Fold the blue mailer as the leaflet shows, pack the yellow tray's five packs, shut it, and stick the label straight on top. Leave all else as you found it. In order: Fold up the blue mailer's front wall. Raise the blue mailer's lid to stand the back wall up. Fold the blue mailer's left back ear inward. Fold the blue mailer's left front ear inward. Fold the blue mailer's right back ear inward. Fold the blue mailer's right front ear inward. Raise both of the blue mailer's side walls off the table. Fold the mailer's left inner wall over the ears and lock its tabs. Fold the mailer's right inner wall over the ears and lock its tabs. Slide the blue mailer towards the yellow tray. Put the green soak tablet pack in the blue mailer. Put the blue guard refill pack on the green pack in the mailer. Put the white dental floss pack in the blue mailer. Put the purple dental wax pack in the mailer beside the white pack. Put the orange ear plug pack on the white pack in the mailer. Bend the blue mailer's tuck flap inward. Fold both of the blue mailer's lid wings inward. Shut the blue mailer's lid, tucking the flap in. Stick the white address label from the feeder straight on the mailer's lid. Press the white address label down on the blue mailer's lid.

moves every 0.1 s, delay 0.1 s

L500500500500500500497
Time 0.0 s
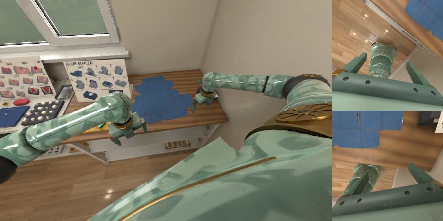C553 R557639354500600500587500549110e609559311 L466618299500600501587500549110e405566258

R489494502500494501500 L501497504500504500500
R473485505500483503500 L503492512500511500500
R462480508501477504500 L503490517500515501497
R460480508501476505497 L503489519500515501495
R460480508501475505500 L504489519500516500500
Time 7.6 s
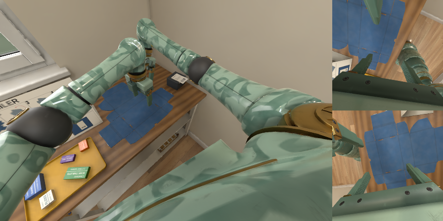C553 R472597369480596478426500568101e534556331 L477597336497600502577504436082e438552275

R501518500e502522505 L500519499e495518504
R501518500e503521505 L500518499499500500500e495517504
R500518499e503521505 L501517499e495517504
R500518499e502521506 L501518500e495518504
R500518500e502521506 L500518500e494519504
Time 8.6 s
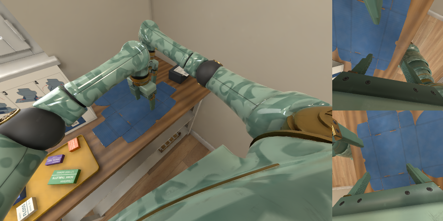C553 R475597362480595478427500568101e541558330 L480597330496600502577504436082e436551273

R500519500e504521507 L501519499e493518505
R500518499e504520507 L501519499e492517506
R500519499e505520508 L500519500e492516506
R500520499e505521508 L500519499e492517506
R501520499e505521508 L500519499e491516506
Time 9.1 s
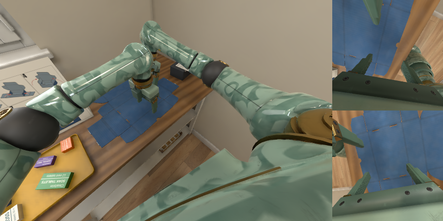C553 R478597358480595478427500568101e547558330 L483597325497600502577504436082e435549272

R501519499e505520508 L500519499e491515507
R500515499501500500500e506517509 L500516499e492512507
R500511499e505513509 L501512499e492508507
R501506499e504507506 L501507499e494502505
Re502500503 L500501500501500500500e497497502
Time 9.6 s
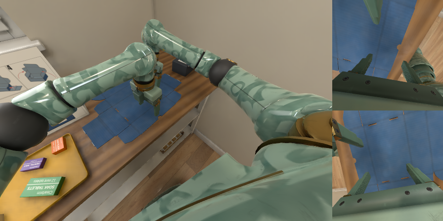C553 R480594353480596479427500568101e553557330 L486594320497600502577504436082e433545271

L500499499e499497500
hold
R500501500
hold
R497501499 L500502499
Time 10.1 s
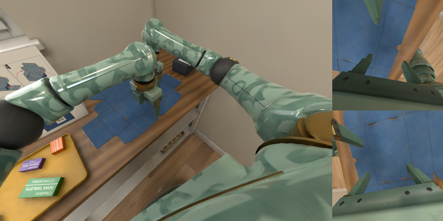C553 R480594353480596478427500568101e553557330 L486594320496600503577504436082e432544271

R482507499 L500511498
R466515500 L500522498
R458518500 L500526498499500499500
R457518500 L500524498
R458518500 L501519498
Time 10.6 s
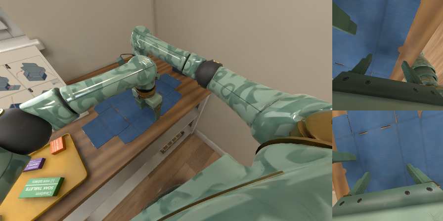C553 R464601353480596478426501568101e535558327 L486604320497600502577503436082e432550270

R462519500 L501514498
R475519500 L500511499
R489518500 L500509500
R497513500 L501505500
R500508500 L501503499
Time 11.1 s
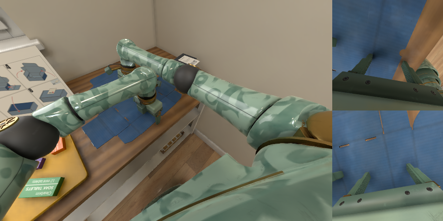C553 R453610353481596478426500568101e521557321 L486610320497600502577503436082e433554270

R500505500500500500500 L500503499
R500508500 L500504499500500500500
R500510500 L500506499
R500512500
L500507499
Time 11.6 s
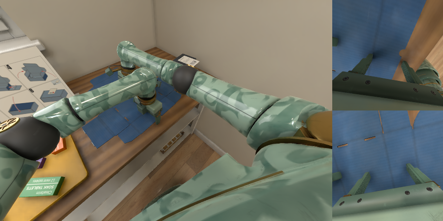C553 R452611354480596478426500568101e519557321 L485610320497600503577504436081e432555270

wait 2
L499505500
L498503502
L497502503
R500511500 L495502505
L493502507
R501511499 L493502507501500499500
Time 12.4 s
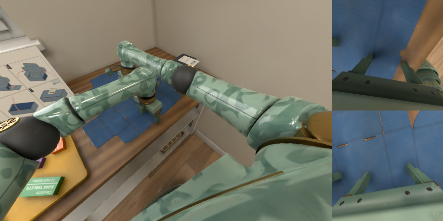C553 R452611354480596478426500568101e519557321 L485610321497600502577504436081e433555270

L495501505505500496500
L496501504509500493500
L496500503512500491500
L496499503512500490500
L496499503512500490500
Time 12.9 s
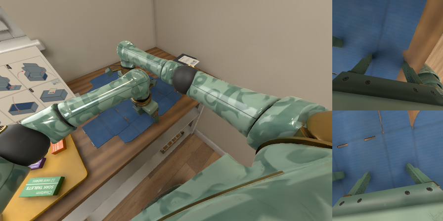C553 R452611354480596478426500568101e519558321 L484610322507599514576504436083e425558267

L497498503511500492500
L498497503507504495500
L498495505503508498500
L497492505501506501500
L495488504501502502500
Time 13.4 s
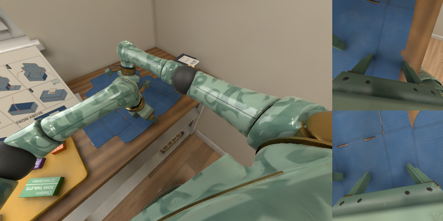C553 R452611354480596478426500568101e519558321 L484608322522594527572503431083e417564261

L494485505502500504500
L492483507503499506500
L490482508503498508500
L488483510504498509500
L485484512505497511500
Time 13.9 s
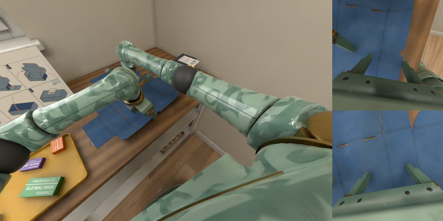C553 R452611354480596478426500568101e519557321 L483600324515594529571510430084e417557263

R500511499 L481487514505496513477
L475492514506497515500
L471497512508498516473
L473501510510498516500
L475506509511498515493
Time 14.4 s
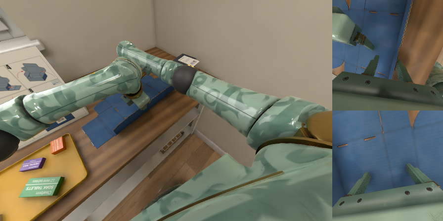C553 R452611354480596478426500568101e519557321 L474594329493592539569532436043e418549266

L478512510510499514500
L482514510508500511500
L489510507505500507500
L495504502501500502496
L503498495495499497500
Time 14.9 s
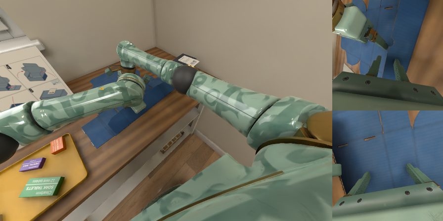C553 R452611354480596478427500568101e519557321 L465598333475582552561555444036e417550265

L511494489491499494492
L518497484489499491500
L521502483488499489491
L521508485489499490500
L520512488492500492500
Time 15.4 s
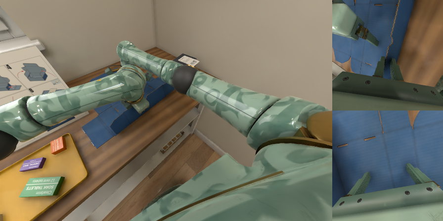C553 R452611354480596479427500568101e519557321 L472597326485591538568537437016e418548266

L512508494495500495500
L504503498
hold
hold
L499501501500500500484
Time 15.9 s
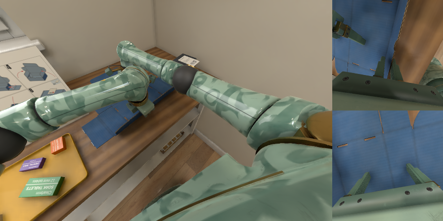C553 R452611354480596478427500568101e519557321 L478600323492595531571527435016e420550267

hold
L500501500
hold
hold
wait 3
R501496500
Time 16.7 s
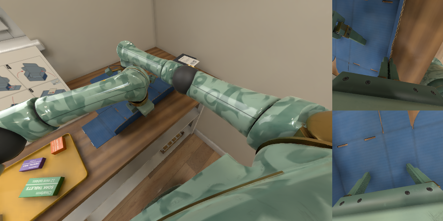C553 R452611354480596478427500568101e519557321 L477600323492595531571528435003e420550267

R503484500501500500478 L502501499
R513483505503500498500 L509501492
R525492509506500495471 L519501483e507501502
R531499512507500494500 L523500479e509501503
R532501512507500493480 L522500479
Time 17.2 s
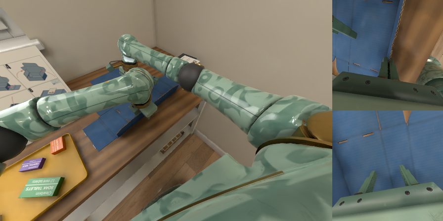C553 R458606356484597483427500568057e526557324 L482600319492595531571528435003e422550267

R531500512507500493500 L522500480
R531500512507500493479 L522500480
R531500512507500493500 L522499479
R528500511506500494500 L520499481
R517500506503500496500 L512500489
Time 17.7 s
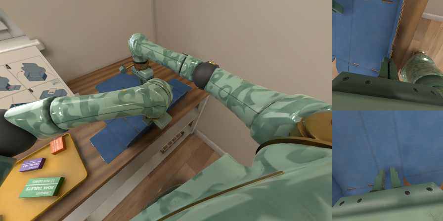C553 R475606363496600497427499568016e539559328 L493600308492595531571527435003e428547269

R506500501501500498500 L504500496
hold
hold
hold
R499508500500499500500
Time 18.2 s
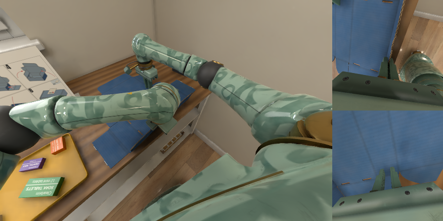C553 R479606364500600500427500568016e542559328 L496600305492595531571527435003e430547270

R498516500
R499515500
R500509500
R500507499
R500508499
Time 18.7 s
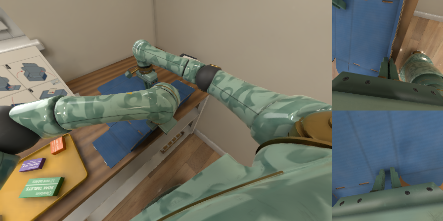C553 R479611364500600500426500567016e541561327 L496600305492595531571527435003e430547270

hold
hold
Re502501501
Re504492504
Re505484506
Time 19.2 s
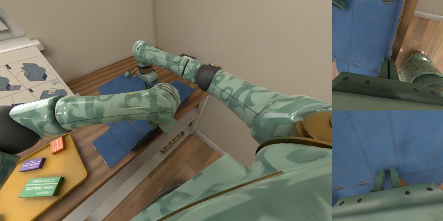C553 R479611365500600500426500567016e541561328 L496600305492595531571528435003e430547270

R500508498e504480506
Re502479506
Re500479505
Re498479503
Re496479502
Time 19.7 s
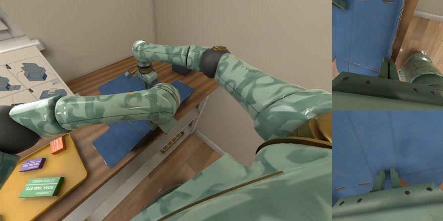C553 R479611365500600501426499567016e542549331 L496600305492595531571528435003e430547271

R499509497499500500500e494479501
Re493479500
Re491480498
Re489481497
Re487483496
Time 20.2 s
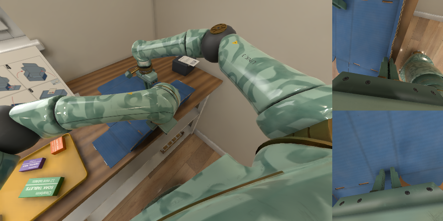C553 R479611365500600501426499567016e540535331 L496600305492595531571528435003e430547271

Re486484495
Re485484494
Re485489495
hold
hold
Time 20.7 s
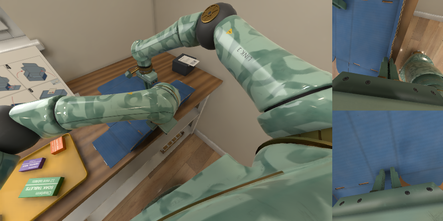C553 R479611365500600501426499567016e533525329 L496599305492595531571528435003e430546271

L497486503496500495500
L493472506491500491500
L490467509490500488500
L488469511490499488500e484495494
L486471514490499488500e488497495
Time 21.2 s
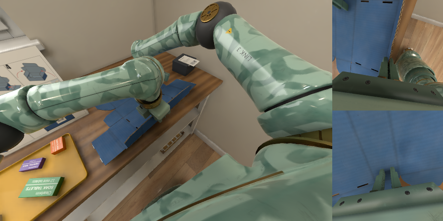C553 R479611365500600501426499567016e533524328 L493588308506598518573508432003e424544269

L484472515490499488500e490495496
L483474517490499489500e493493497
L482476518491499490500e496492499
L481477519493499492500e499492500
L479479520495499493500e501490501
